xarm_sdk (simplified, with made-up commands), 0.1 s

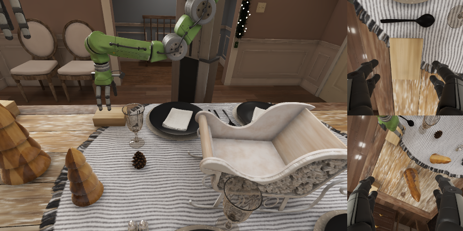R 687 -69 446, 0 0 -100, 26 97 0, 126, tips 18 -74 147, 18 74 147, -18 74 147, -18 -74 147. L 452 -80 117, 0 0 -100, 73 69 0, 116, tips 18 66 147, 18 -66 147, -18 -66 147, -18 66 146. Camera 828 622 548, -64 -52 -56, -65 76 3
right.set_servo_cartesian([687.1, -68.5, 445.8, 180.0, 0.2, 165.2])
right.set_gripper_position(850)
right.move_thumb(18.4, -73.8, 146.7)
right.move_index(18.4, 73.6, 146.7)
right.move_middle(-18.4, 73.6, 146.7)
right.move_ring(-18.4, -73.6, 146.7)
left.set_servo_cartesian([452.2, -80.1, 117.4, 179.9, -0.1, 133.5])
left.set_gripper_position(782)
left.move_thumb(18.4, 66.2, 146.8)
left.move_index(18.4, -65.8, 146.5)
left.move_middle(-18.4, -65.8, 146.5)
left.move_ring(-18.4, 66.2, 146.5)

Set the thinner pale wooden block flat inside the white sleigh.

right.set_servo_cartesian([687.2, -68.5, 445.7, 180.0, 0.2, 165.2])
left.set_servo_cartesian([452.6, -79.1, 89.9, 180.0, -0.2, 133.5])
left.set_gripper_position(784)
left.move_thumb(18.4, 66.2, 146.9)
left.move_index(18.4, -66.2, 146.4)
left.move_middle(-18.4, -66.2, 146.4)
left.move_ring(-18.4, 65.7, 146.4)
